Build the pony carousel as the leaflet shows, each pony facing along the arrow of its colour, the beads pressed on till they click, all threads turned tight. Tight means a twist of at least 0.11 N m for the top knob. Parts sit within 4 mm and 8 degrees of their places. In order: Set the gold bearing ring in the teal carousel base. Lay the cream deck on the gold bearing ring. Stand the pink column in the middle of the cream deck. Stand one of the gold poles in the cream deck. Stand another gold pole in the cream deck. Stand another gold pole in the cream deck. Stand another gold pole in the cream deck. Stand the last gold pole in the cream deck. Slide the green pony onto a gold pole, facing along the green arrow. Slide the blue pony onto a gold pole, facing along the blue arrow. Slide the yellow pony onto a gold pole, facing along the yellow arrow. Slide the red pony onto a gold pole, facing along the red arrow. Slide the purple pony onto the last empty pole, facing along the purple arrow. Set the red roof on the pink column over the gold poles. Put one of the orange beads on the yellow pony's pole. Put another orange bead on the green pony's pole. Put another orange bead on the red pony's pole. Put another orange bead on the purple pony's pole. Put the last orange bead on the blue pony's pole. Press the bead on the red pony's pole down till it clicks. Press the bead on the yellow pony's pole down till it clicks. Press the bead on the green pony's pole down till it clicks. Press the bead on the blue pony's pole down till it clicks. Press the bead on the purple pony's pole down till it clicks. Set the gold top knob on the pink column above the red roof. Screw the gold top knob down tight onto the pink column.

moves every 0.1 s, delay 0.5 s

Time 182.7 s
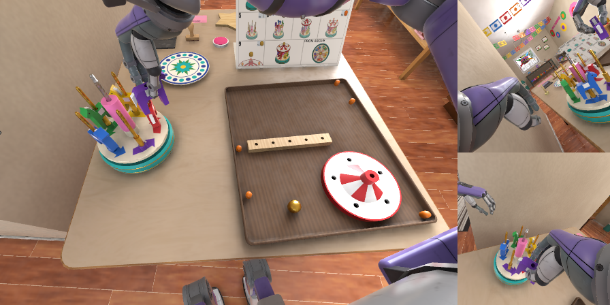C560 R459556315485597482426501567015t515530624i521561625m504559626r487557622e557518317 L384574298509587549485550415010t515466625i521440626m504441625r488440622e385525184 E482559

hold
hold
R500500501
R500501500
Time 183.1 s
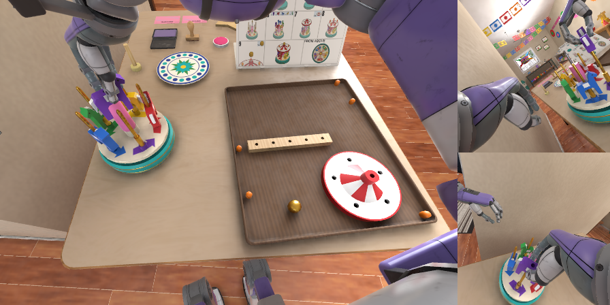C560 R445561313486597482424501565015t515530624i521561625m504559626r487557622e546520318 L384574298509587549485550415010t515466625i521440626m504441625r488440622e385525184 E482559

R500504500502501501500
R500507499503502501500
R501509499
R500511499
R500513500
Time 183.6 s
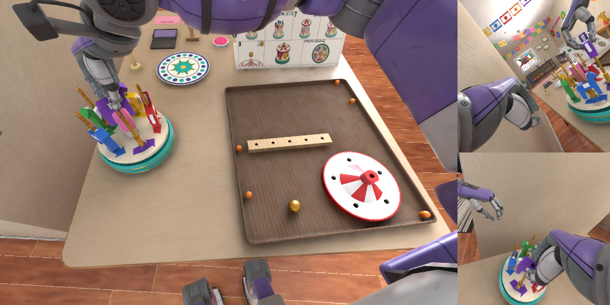C560 R445563313485597482424500565015t515530624i521561625m504559626r487557622e546521318 L384574298509587549485550415010t515466625i521440626m504441625r488440622e385525184 E482559

R500516501
R500523501
R500531500
R500533500e499518499
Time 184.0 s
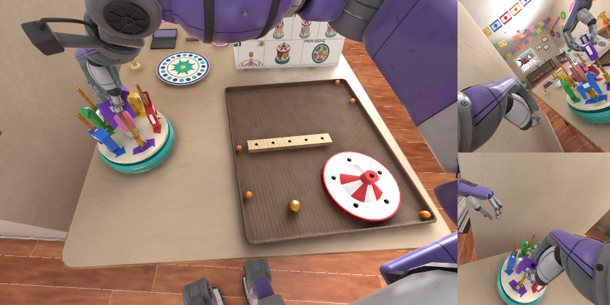C560 R445566313484598485425498566015t515530624i521561625m504559626r487557622e546523318 L384574298509587549485550415010t515466625i521440626m504441625r488440622e385525184 E482559

R501533500e500516499
R501524500e500512499
R501517500
R500508500
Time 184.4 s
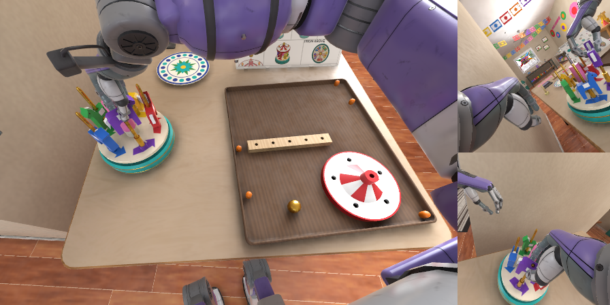C560 R445574313484598485425498566015t515530624i521561625m504559626r487557622e546529318 L384574298509587549485550415010t515466625i521440626m504441625r488440622e385525184 E482559

hold
hold
hold
R500499500t499510497i500494498m500497498r500498499
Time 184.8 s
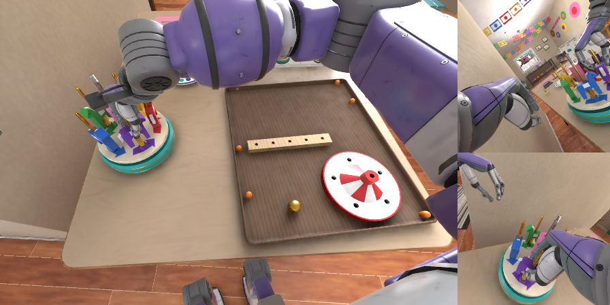C560 R445586313484597485425498566015t515530624i521561625m504559626r487557622e546534317 L384574298509587549485550415010t515466625i521440626m504441625r488440622e385525184 E482559

Rt500499500i500499500m500499500r500499500
Ri500501500m500501500r500501500
Rt500499500i500502500m500502500r500502500
Rt500499500i500503500m500503500r500503500
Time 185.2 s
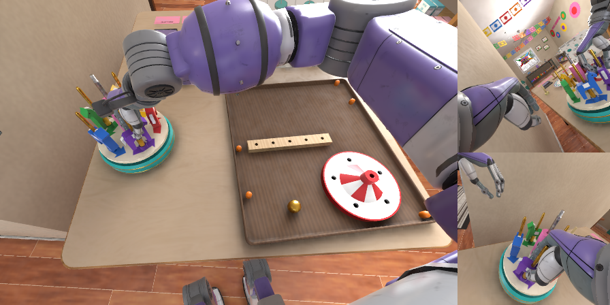C560 R445587313484597485425498566015t515530624i521561625m504559626r487557622e546535317 L384574298509587549485550415010t515466625i521440626m504441625r488440622e385525184 E482559

Rt500498500i500503500m500503500r500503500
Rt500494500i500507500m500510500r500509500
Rt500495500r500509499
Rt500498500r500509500
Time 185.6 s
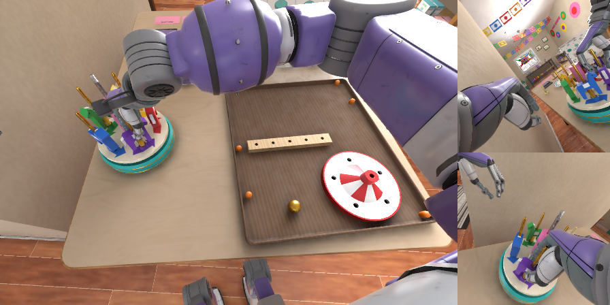C560 R445587313484597485425498566019t515528624i521562625m504560626r487558622e546535317 L384574298509587549485550415010t515466625i521440626m504441625r488440622e385525184 E482559

R499498501m500506500
R498491500500500500500m501506500r500502500
R498480500
R498471500m501506500
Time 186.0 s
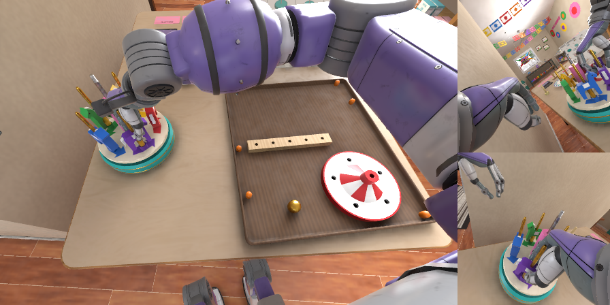C560 R445587313484598485425498566030t515523624i521569625m504566625r487566622e546535317 L384574298509587549485550415010t515466625i521440626m504441625r488440622e385525184 E482559

R498467500
R500465500m501505500e501476501
R505464501500499499500m500501500
R512472502500498499500m499497500
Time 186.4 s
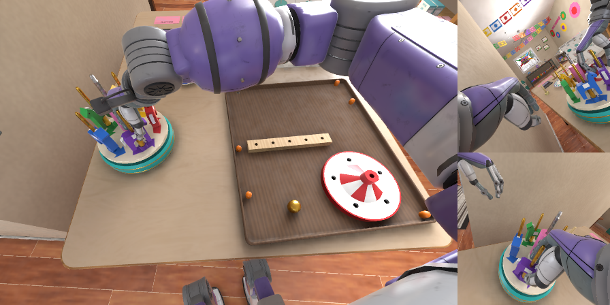C560 R445584313484597485426498567031t515523624i521570625m504569625r487571622e546533317 L384574298509587549485550415010t515466625i521440626m504441625r488440622e385525184 E482559

R516483503
R512493503500498500500
R505498501
hold
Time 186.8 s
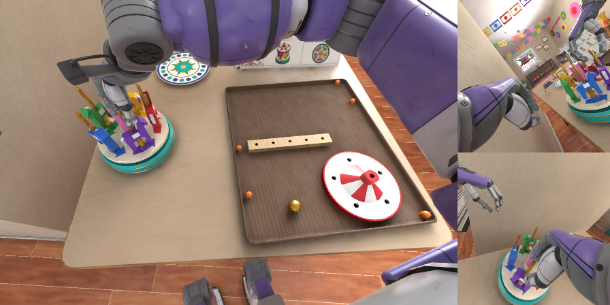C560 R446570313484598485425498567034t515523624i521570625m505574625r487571622e547524318 L384574298509587549485550415010t515466625i521440626m504441625r488440622e385525184 E482559

hold
hold
Rt500498501i500504501m500501501
Rt500488502i501515502m501508502r501491495
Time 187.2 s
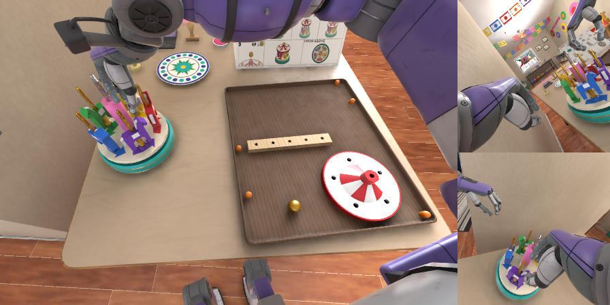C560 R451565314485598485424498565032t515523624i521570625m504571625r487571622e552522318 L384574298509587549485550415010t515466625i521440626m504441625r488440622e385525184 E482559

Rt500476501i502525501m501521502r502474479
Rt500471499i502525499m502529500r502470458
Rt500477497i502520497m502526498r500482459
Rr501497470
Rr501500488
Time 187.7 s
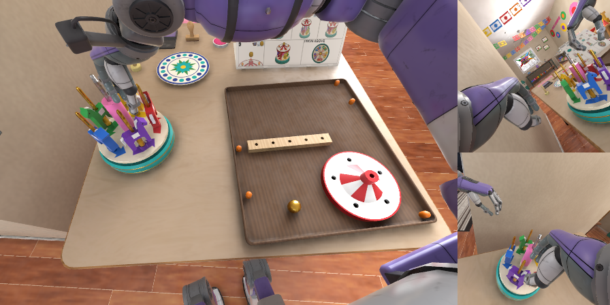C560 R451565314485598484424498565041t515519625i521576627m504573626r488568620e552522318 L384574298509587549485550415010t515466625i521440626m504441625r488440622e385525184 E482559

Rr501500494
R501500500t500501500i500498500m500498500r500500497
R509501502501499499500t500507501i500493500m500492500
R521502504501498499500t500512501i500489500m500488500
